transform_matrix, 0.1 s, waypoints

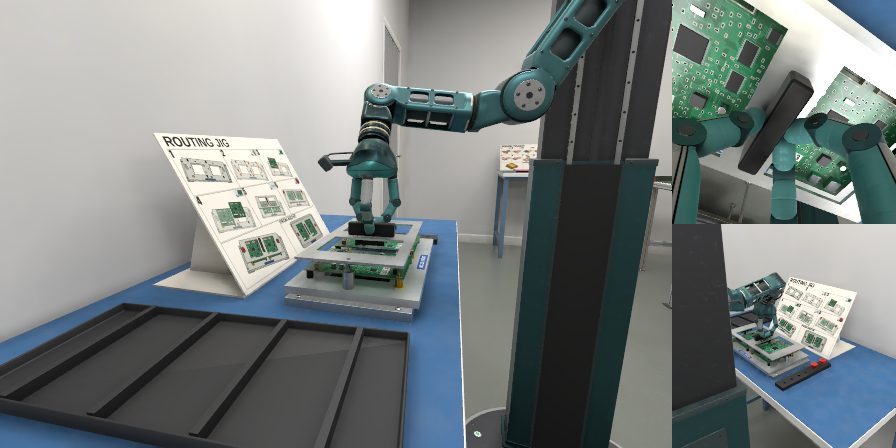R 255 -421 91, 0 0 -100, -100 -9 -1, 11, tips 0 -24 152, 7 4 147, -7 4 147. Base. Camera 897 -226 232, -90 -38 -21, -39 92 -2
matrix: 0.085 -0.996 0.005 0.255 -0.996 -0.085 0.005 -0.421 -0.005 -0.005 -1.000 0.091; gripper: 0.011; thumb: 0.000 -0.024 0.152; index: 0.007 0.004 0.147; middle: -0.007 0.004 0.147
base: 0.000 0.000 0.000

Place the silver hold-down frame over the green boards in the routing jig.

matrix: 0.081 -0.997 0.003 0.255 -0.997 -0.081 -0.001 -0.421 0.002 -0.003 -1.000 0.086; gripper: 0.000; thumb: 0.000 0.013 0.128; index: 0.003 -0.014 0.139; middle: -0.001 -0.015 0.138
base: -0.001 0.000 0.000
